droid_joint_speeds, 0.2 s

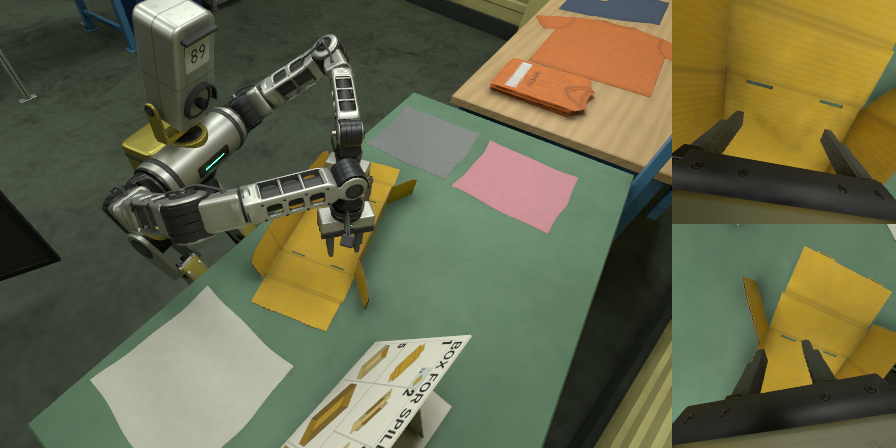R joints 121 11 -111 61 -57 94 -85, 521 -74 935, -1 0 -100, -77 -64 1, 49. L joints 129 35 -122 104 -60 77 -27, 422 149 862, -1 0 -100, 99 11 -1, 108. Torso joints 218. Base. Camera 729 -552 1622, -28 59 -76, 89 45 2

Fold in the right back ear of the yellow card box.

[-0.11, -0.20, -0.08, -0.57, -0.01, 0.09, 0.23, 0.58, -0.14, -0.02, -0.10, 0.08, -0.14, -0.21, 0.07, 0.02, 0.002, 0.000, 0.000, 0.00]
